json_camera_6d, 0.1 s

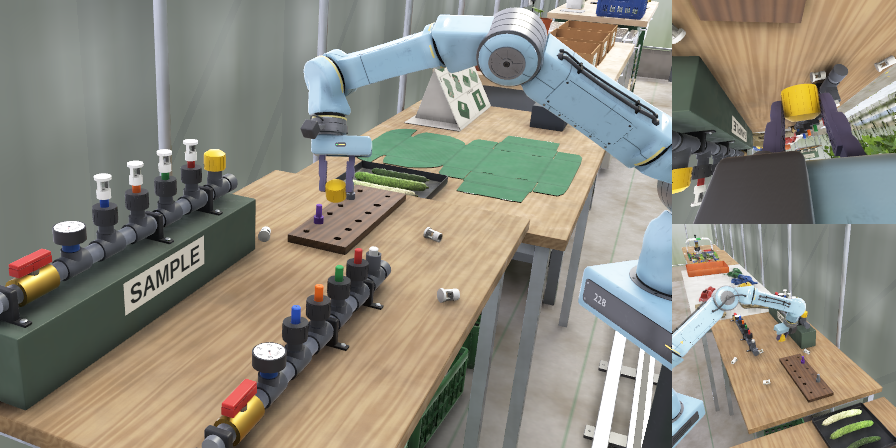R -17 -70 1338, -4 100 -4, 99 4 -11, 35. Base. Camera 571, 5 -93 -37
{"arm": {"position": [-0.017, -0.070, 1.338], "rotation": [0.106, 0.042, 0.994, 0.994, 0.037, -0.107], "gripper": 0.035}, "base": [0.000, 0.000, 0.000]}

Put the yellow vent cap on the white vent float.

{"arm": {"position": [0.002, -0.056, 1.283], "rotation": [-0.136, 0.128, 0.982, 0.986, -0.083, 0.147], "gripper": 0.029}, "base": [0.000, 0.000, 0.000]}
